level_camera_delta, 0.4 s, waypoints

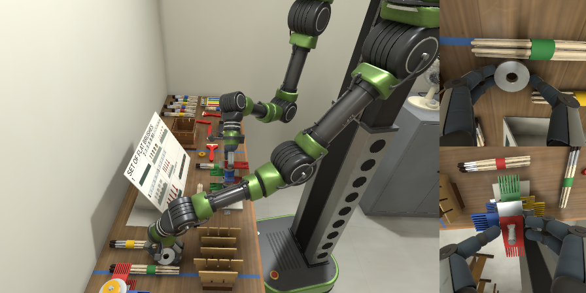R 62 615 740, 0 100 0, 0 0 100, 36, tips 0 -27 129, 12 27 131, -12 27 130. L -151 791 464, 0 100 0, -100 0 7, 56, tips 0 37 145, 12 -36 147, -12 -36 147. Base. Camera 808, 2 59 81, 100 -4 0

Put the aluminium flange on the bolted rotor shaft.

R501500500500500500507t500496501i500503500m500503500 L500499500500501500480t500481496i500516496m500516497 B500499500
